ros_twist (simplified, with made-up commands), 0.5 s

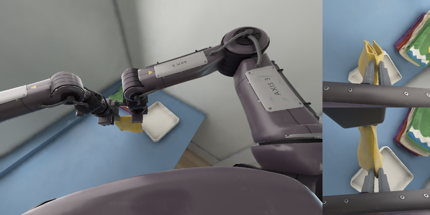R 446 64 200, 27 13 -96, 96 -9 26, 8. L 452 171 200, 25 -14 -96, 97 -5 25, 8. Base. Camera 129 -9 688, 59 -10 -80, -16 -99 0

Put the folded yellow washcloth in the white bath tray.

right_twist: {linear: {x: 0.089, y: -0.092, z: 0.011}, angular: {x: 0.01, y: -0.22, z: 0.46}}
right_gripper: {position: 0.006}
left_twist: {linear: {x: 0.041, y: -0.100, z: 0.010}, angular: {x: 0.00, y: -0.22, z: 0.47}}
left_gripper: {position: 0.006}
cmd_vel: {linear: {x: 0.000, y: 0.000}, angular: {z: 0.000}}
